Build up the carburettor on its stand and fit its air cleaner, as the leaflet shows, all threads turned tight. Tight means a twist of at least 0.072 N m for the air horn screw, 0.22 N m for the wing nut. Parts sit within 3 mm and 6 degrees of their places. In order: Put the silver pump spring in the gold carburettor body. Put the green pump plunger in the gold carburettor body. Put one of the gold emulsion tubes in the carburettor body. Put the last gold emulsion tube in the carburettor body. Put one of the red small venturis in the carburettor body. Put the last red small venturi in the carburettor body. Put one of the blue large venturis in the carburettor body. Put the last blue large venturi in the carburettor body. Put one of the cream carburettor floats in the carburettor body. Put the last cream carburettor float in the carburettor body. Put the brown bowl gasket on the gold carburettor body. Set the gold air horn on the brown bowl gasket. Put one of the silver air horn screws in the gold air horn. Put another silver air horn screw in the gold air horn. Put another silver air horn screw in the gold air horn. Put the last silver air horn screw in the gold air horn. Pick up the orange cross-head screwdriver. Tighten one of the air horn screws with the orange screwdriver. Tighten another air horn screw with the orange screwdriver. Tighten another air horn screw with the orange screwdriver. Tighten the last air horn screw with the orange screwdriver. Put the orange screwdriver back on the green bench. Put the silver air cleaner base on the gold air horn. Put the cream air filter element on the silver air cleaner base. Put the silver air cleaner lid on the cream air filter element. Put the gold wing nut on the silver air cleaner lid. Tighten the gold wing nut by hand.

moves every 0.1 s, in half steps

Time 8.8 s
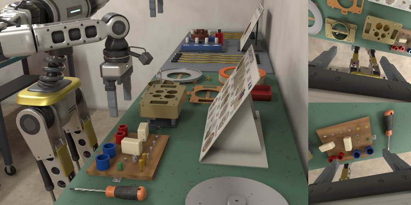C521 R472586468501600500477501403110e404535445 L501539587500600500475500403110e486497657

hold
hold
hold
hold
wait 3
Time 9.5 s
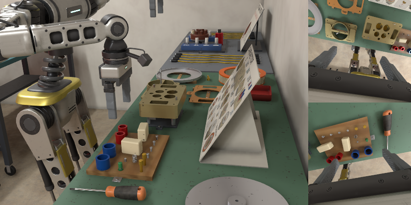C521 R472587468501600500477500403110e403535445 L501540587500600500475500403110e486497657

R506520502499500502482 L503514518
R513542503499500502460 L505532538
R517562504500500500460 L508548556
R520574504500500500461 L509554564
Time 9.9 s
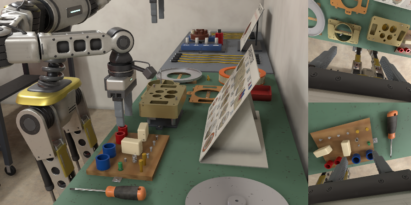C521 R475597468500600500476500403049e406537445 L502548596500600500475500403110e485502664

R522578502 L510558570
R523574503500502500491 L511560571500498500500
R516562503 L510560570
R507546501500500500500 L510560570e461536554
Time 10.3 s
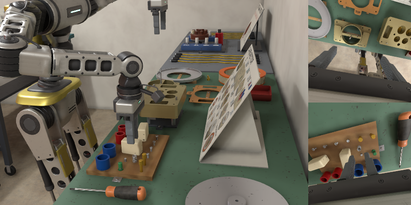C521 R479612469499600500476500403025e412543447 L504561612500600499476499403110e478513677

R502524501 L508560572
R502506501 L510558570
R500500500 L510558570
L509558564
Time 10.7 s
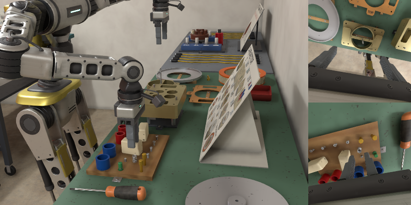C521 R479614469499600500476500403025e412544447 L506574628500600499476499403110e468521688

L507552542501498498500
L503544518
L502524504
L500506500
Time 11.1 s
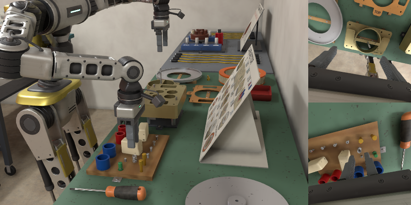C521 R479614469499600500476500403025e412544447 L507582632500600500476500403110e465525691

hold
hold
R500514500 L500500500
R500528500
R502534501
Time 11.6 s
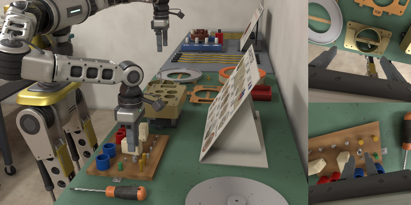C521 R479618469499600500476500403025e413545448 L507582632500600500477500403110e465525691

R503532500
R500532500
R500528500
R500518500
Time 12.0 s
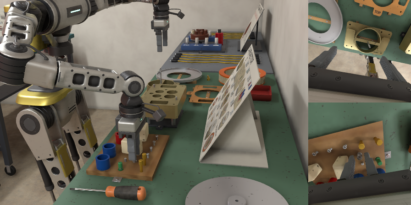C521 R479625469499600500476500403025e414548448 L507582632500600500477500403110e465525691

hold
hold
R500498500500500500497
hold
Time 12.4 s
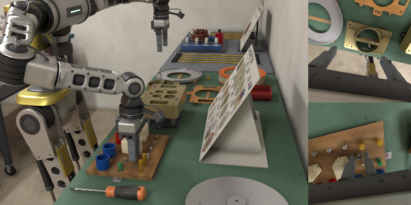C521 R479625469499600500476500403022e414548448 L507582632500600500477500403110e465525691

R500500500498500499497
hold
R500500500500500500497
hold
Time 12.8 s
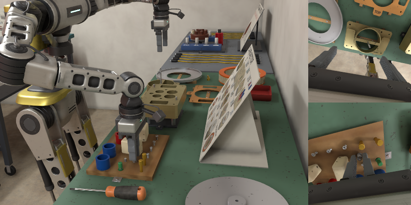C521 R479625469500600500476500403017e414548448 L507582632500600500477500403110e465525691

R500500500500500500497
hold
R500500500500500500497
hold
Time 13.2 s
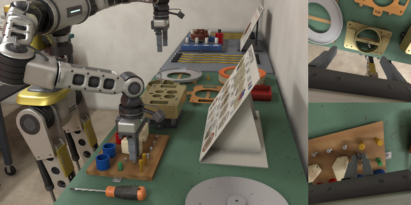C521 R479625469500600500476500403013e414548448 L507582632500600500477500403110e465525691

R500500500500500500497
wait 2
R500472500
R500444503
R503428521
